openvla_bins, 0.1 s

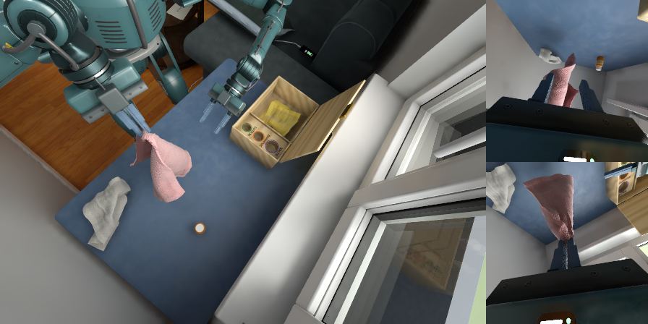R -203 -67 449, 21 55 81, 79 -58 19, 4. L -107 -121 728, -59 78 18, 79 61 -7, 50. Base. Camera 1576, 17 -32 -93

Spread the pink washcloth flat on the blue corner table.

126 126 127 126 122 118 0 128 129 127 128 128 128 116 128 128 128
